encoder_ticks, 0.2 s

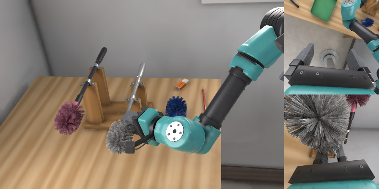R joints -19 75 68 -118 70 35, 887 -2 920, 80 -56 -22, 24 -3 97, 25. L joints -22 5 126 -43 37 -129, 513 192 1144, 44 -5 -90, 1 -100 7, 94. Camera 730 769 1575, 12 -80 -59, -99 -7 -10
1835,2902,2821,703,2840,2446,25,1795,2110,3483,1561,2464,585,94

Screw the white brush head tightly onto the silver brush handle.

1815,2883,2789,883,2769,2254,25,1795,2110,3483,1561,2464,585,94
